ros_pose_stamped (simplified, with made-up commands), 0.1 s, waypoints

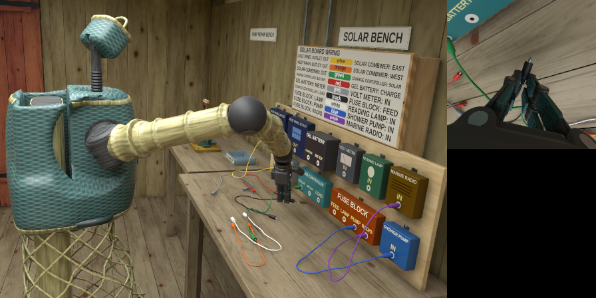R 787 -216 85, 22 17 -96, -65 -71 -28, 13. Base. Camera -95 -1675 726, 36 90 -26, 93 -36 5
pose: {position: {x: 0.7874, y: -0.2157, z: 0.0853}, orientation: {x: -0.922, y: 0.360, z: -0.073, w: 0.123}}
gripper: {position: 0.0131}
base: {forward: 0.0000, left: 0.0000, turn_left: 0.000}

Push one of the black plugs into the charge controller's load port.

pose: {position: {x: 0.8052, y: -0.2405, z: 0.0960}, orientation: {x: -0.948, y: 0.209, z: -0.073, w: 0.229}}
gripper: {position: 0.0000}
base: {forward: -0.0001, left: 0.0000, turn_left: 0.000}
